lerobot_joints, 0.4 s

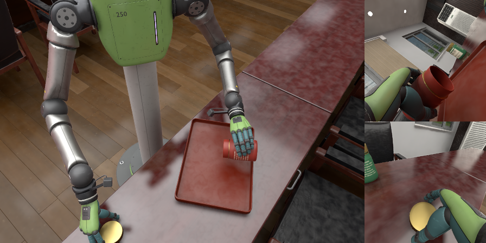R joints 20 26 -22 81 19 -48 56, 640 -249 779, 22 40 -89, 89 -46 1, 92, tips 15 -7 124, 24 99 125, 6 100 126, -10 40 59, -22 40 54. L joints -15 32 -7 108 -26 -2 37, 518 274 858, 77 0 -63, -58 39 -71, 70, tips 16 -4 124, 21 -88 125, 4 -90 125, -12 -89 121, -28 -87 109. Camera 998 -115 1696, -62 20 -76, 30 95 0
{"right_j1.pos": 20.3, "right_j2.pos": 25.7, "right_j3.pos": -21.9, "right_j4.pos": 81.4, "right_j5.pos": 19.2, "right_j6.pos": -48.4, "right_j7.pos": 56.1, "right_grip.pos": 96, "right_thumb_x.pos": 15.2, "right_thumb_y.pos": -7.4, "right_thumb_z.pos": 124.3, "right_index_x.pos": 24.1, "right_index_y.pos": 99.5, "right_index_z.pos": 125.5, "right_middle_x.pos": 6.3, "right_middle_y.pos": 99.6, "right_middle_z.pos": 125.6, "right_ring_x.pos": -9.8, "right_ring_y.pos": 40.2, "right_ring_z.pos": 59.3, "right_little_x.pos": -22.2, "right_little_y.pos": 40.4, "right_little_z.pos": 53.8, "left_j1.pos": -15.2, "left_j2.pos": 32.0, "left_j3.pos": -7.4, "left_j4.pos": 108.2, "left_j5.pos": -25.7, "left_j6.pos": -2.4, "left_j7.pos": 36.7, "left_grip.pos": 73, "left_thumb_x.pos": 15.5, "left_thumb_y.pos": -3.6, "left_thumb_z.pos": 124.2, "left_index_x.pos": 21.2, "left_index_y.pos": -87.8, "left_index_z.pos": 125.2, "left_middle_x.pos": 4.2, "left_middle_y.pos": -89.6, "left_middle_z.pos": 125.1, "left_ring_x.pos": -12.5, "left_ring_y.pos": -89.4, "left_ring_z.pos": 121.4, "left_little_x.pos": -27.7, "left_little_y.pos": -87.0, "left_little_z.pos": 109.1}

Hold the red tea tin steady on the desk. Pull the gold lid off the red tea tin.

{"right_j1.pos": 20.9, "right_j2.pos": 27.9, "right_j3.pos": -22.3, "right_j4.pos": 85.7, "right_j5.pos": 20.4, "right_j6.pos": -52.1, "right_j7.pos": 57.6, "right_grip.pos": 100, "right_thumb_x.pos": 15.2, "right_thumb_y.pos": -10.1, "right_thumb_z.pos": 123.4, "right_index_x.pos": 24.2, "right_index_y.pos": 103.5, "right_index_z.pos": 125.5, "right_middle_x.pos": 6.2, "right_middle_y.pos": 103.7, "right_middle_z.pos": 125.4, "right_ring_x.pos": -9.8, "right_ring_y.pos": 40.2, "right_ring_z.pos": 65.4, "right_little_x.pos": -21.6, "right_little_y.pos": 40.0, "right_little_z.pos": 58.3, "left_j1.pos": -15.8, "left_j2.pos": 29.8, "left_j3.pos": -7.2, "left_j4.pos": 108.6, "left_j5.pos": -35.4, "left_j6.pos": -0.7, "left_j7.pos": 26.7, "left_grip.pos": 58, "left_thumb_x.pos": 16.4, "left_thumb_y.pos": -45.6, "left_thumb_z.pos": 117.2, "left_index_x.pos": 20.3, "left_index_y.pos": -66.7, "left_index_z.pos": 124.2, "left_middle_x.pos": 4.6, "left_middle_y.pos": -78.0, "left_middle_z.pos": 123.3, "left_ring_x.pos": -12.5, "left_ring_y.pos": -84.4, "left_ring_z.pos": 121.5, "left_little_x.pos": -26.9, "left_little_y.pos": -84.1, "left_little_z.pos": 109.7}
